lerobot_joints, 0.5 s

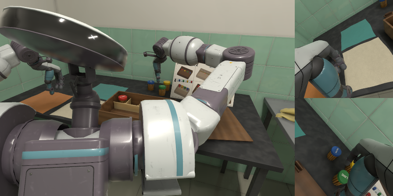R joints -28 133 71 88 76 -64 47, 924 -301 935, 0 -7 -100, 100 -5 0, 51, tips 21 9 154, 21 107 155, 9 54 93. L joints 121 69 -61 124 75 -83 42, 680 277 958, 0 0 -100, -98 20 0, 48, tips 21 -24 153, 30 -92 154, 6 -92 154. Torso joints 226. Base. Camera -237 -115 1334, 90 -9 -43, -9 -100 3
{"right_j1.pos": -28.0, "right_j2.pos": 132.5, "right_j3.pos": 70.6, "right_j4.pos": 88.0, "right_j5.pos": 76.2, "right_j6.pos": -64.2, "right_j7.pos": 46.6, "right_grip.pos": 43, "right_thumb_x.pos": 21.0, "right_thumb_y.pos": 9.2, "right_thumb_z.pos": 153.5, "right_index_x.pos": 21.2, "right_index_y.pos": 106.6, "right_index_z.pos": 154.9, "right_middle_x.pos": 8.6, "right_middle_y.pos": 54.3, "right_middle_z.pos": 92.8, "left_j1.pos": 121.2, "left_j2.pos": 68.8, "left_j3.pos": -60.5, "left_j4.pos": 124.3, "left_j5.pos": 75.0, "left_j6.pos": -82.8, "left_j7.pos": 42.3, "left_grip.pos": 40, "left_thumb_x.pos": 21.3, "left_thumb_y.pos": -23.9, "left_thumb_z.pos": 152.9, "left_index_x.pos": 29.6, "left_index_y.pos": -92.1, "left_index_z.pos": 154.4, "left_middle_x.pos": 6.1, "left_middle_y.pos": -91.7, "left_middle_z.pos": 154.4, "t1.pos": 225.9, "forward.pos": 0.0, "left.pos": 0.0, "turn_left.pos": 0.0}

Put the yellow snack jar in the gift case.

{"right_j1.pos": -30.3, "right_j2.pos": 138.4, "right_j3.pos": 68.6, "right_j4.pos": 72.8, "right_j5.pos": 76.9, "right_j6.pos": -63.2, "right_j7.pos": 42.5, "right_grip.pos": 43, "right_thumb_x.pos": 21.1, "right_thumb_y.pos": 9.2, "right_thumb_z.pos": 153.5, "right_index_x.pos": 21.2, "right_index_y.pos": 106.8, "right_index_z.pos": 154.9, "right_middle_x.pos": 8.6, "right_middle_y.pos": 54.3, "right_middle_z.pos": 92.9, "left_j1.pos": 121.2, "left_j2.pos": 68.8, "left_j3.pos": -60.5, "left_j4.pos": 124.3, "left_j5.pos": 75.1, "left_j6.pos": -82.8, "left_j7.pos": 42.3, "left_grip.pos": 40, "left_thumb_x.pos": 21.3, "left_thumb_y.pos": -23.5, "left_thumb_z.pos": 153.1, "left_index_x.pos": 29.6, "left_index_y.pos": -92.2, "left_index_z.pos": 154.2, "left_middle_x.pos": 6.0, "left_middle_y.pos": -92.0, "left_middle_z.pos": 154.4, "t1.pos": 226.0, "forward.pos": 0.0, "left.pos": 0.0, "turn_left.pos": 0.0}
